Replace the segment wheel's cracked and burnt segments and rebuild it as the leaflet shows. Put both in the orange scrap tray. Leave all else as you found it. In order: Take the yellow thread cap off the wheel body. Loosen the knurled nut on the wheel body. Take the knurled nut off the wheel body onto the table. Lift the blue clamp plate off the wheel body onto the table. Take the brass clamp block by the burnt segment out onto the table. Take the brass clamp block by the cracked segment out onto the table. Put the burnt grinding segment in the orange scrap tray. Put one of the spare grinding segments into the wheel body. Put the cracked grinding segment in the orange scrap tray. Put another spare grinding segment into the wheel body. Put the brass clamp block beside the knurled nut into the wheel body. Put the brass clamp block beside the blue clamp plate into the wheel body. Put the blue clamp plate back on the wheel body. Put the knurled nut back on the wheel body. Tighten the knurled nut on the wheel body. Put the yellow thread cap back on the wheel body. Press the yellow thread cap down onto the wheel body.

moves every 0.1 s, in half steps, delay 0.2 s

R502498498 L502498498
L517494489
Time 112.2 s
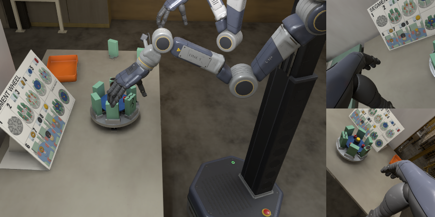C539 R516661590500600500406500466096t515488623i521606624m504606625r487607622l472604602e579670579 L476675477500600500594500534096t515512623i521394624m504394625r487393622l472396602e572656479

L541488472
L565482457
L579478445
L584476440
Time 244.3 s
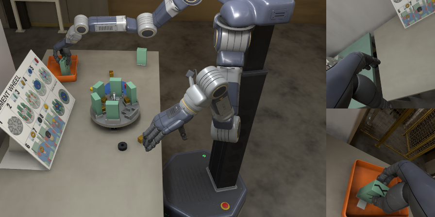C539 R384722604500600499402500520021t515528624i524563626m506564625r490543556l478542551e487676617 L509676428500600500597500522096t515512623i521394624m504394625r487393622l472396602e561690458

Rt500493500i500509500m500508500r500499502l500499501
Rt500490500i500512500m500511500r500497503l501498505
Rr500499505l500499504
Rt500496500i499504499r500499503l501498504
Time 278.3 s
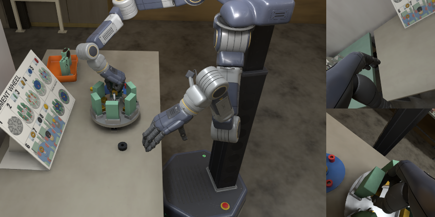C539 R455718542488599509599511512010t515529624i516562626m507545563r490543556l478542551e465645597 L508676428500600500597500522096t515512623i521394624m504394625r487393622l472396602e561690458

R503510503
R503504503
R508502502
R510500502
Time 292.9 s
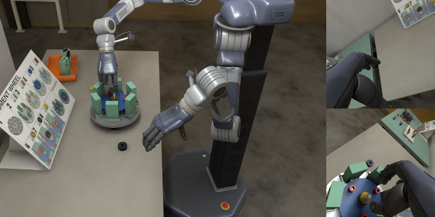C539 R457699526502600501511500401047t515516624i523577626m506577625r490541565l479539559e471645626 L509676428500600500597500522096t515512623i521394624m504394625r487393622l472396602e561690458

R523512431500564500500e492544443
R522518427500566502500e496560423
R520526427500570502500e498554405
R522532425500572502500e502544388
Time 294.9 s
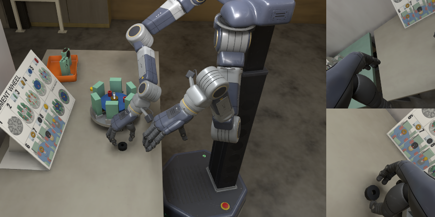C539 R469735483501600500405501469047t515516624i523577626m506577625r490540566l479539559e482666568 L509676428500600500597500522096t515512623i521394624m504394625r487393622l472396602e561690458

R500510502
hold
hold
Rt500505500i500494499m500495500
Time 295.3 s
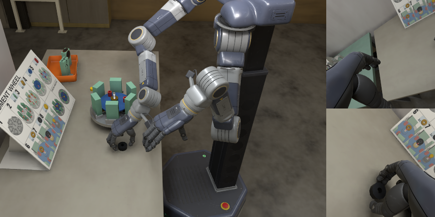C539 R468740483500600500405500469047t515516624i523577626m506577625r490540566l479539559e484668567 L509676428500600500597500522096t515512623i521394624m504394625r487393622l472396602e561690458

hold
Ri500495500m500495500
Rt500504500i500496500m500495500
Ri500496500m500495500
Rt500503500i500495500m500495500
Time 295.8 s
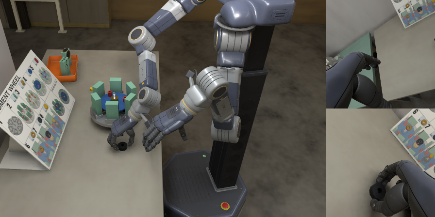C539 R468740483500600500405500469036t515521624i523572625m506572625r490540566l479539559e484668567 L509676428500600500597500522096t515512623i521394624m504394625r487393622l472396602e561690458

Rt500504499i500498499m500499499
Rt501513498i500496499m500496498r500500498l500500498
Rt501521495i499492498m500492497r500500497
Rt501521495i499491498m500491497r500500497l501500497
R502494502t501521494i498489497m500489496r500500497
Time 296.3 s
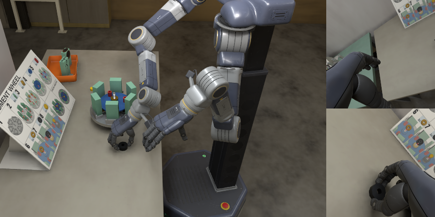C539 R468740483500600500405500469032t515522624i524569625m506570625r490540565l479539559e484668567 L509676428500600500597500522096t515512623i521394624m504394625r487393622l472396602e561690458

R502476502i498488497m500488496r500500497l501501498e490488500
R502452502r500500497l500500498e483480503
R501424506500496500500r500500497l500500498e475474511
R499404512500492500500e469470522
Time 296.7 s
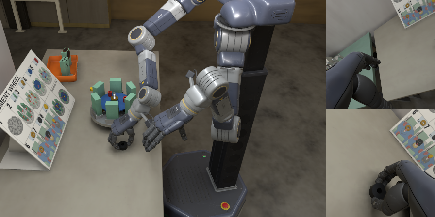C539 R469738483500600500405500469030t515524624i524569625m506569625r490540561l479540555e483667567 L509676428500600500597500522096t515512623i521394624m504394625r487393622l472396602e561690458

R495396522500482500500i499489498m500489497r500501498l500501498e461466537
R493396533500470500500e458464554
R488402548500456500500e456462581
R485414562500442500500t502521494i498489497r500501498l500501499e462462602
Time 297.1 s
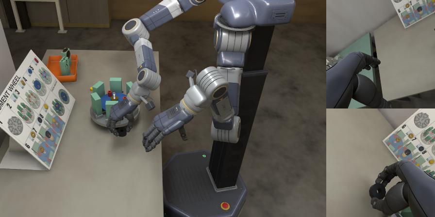C539 R468719485500600500407500462030t515524624i524568625m506569625r490540559l479540553e476661573 L509676428500600500597500522096t515512623i521394624m504394625r487393622l472396602e561690458

R484430572502432500500e471464616
R484446576500428498500e484464621
R484460576500426498500r500502499e495464618
R482470576500426500500e506468604
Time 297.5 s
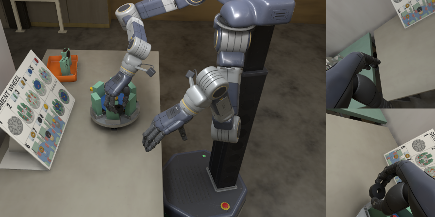C539 R465700498499600500431500428030t515524624i524568626m506569626r490541556l478541552e468653594 L509676428500600500598500522096t515512623i521394624m504394625r487393622l472396602e561690458

R482476574500430500500e510466586
R483478570498432498500e512472568
R481486570500432498500e514492548
R481494570500434500500e516508532
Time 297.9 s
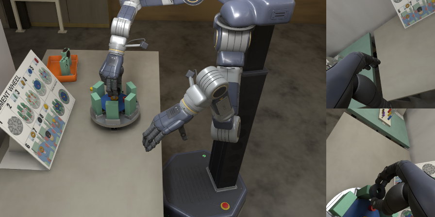C539 R461693514499600501479501402030t516524624i524568626m506569626r490543556l478542551e468645617 L509676428500600500597500522096t515512623i521394624m504394625r487393622l472396602e561690458

R487510552498450498500e513518517
R494526529498470498500e508522502
R499522512e504514499
R501506504500496500500
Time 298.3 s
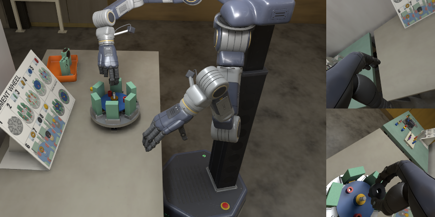C539 R457693528499600500525501403030t516524624i524568626m506569626r490543556l478542551e471646626 L509676428500600500597500522096t515512623i521394624m504394625r487393622l472396602e561690458

R502500502
hold
hold
hold
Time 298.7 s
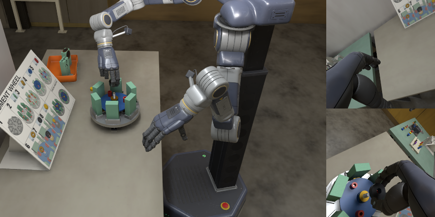C539 R457696530500600500531500405030t516524624i524568626m506569626r490543556l478542551e472648626 L509676428500600500597500522096t515512623i521394624m504394625r487393622l472396602e561690458

R500516500
R500536498
R500540498498500500500
R502536498
R502526502
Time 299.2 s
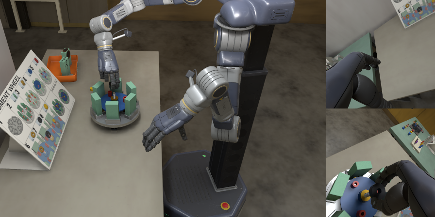C539 R456700529500600500531500405030t516524624i524568626m506569626r490543556l478542551e473650625 L509676428500600500597500522096t515512623i521394624m504394625r487393622l472396602e561690458

R502516502
R502514500e500500500
R502514500
R502506502
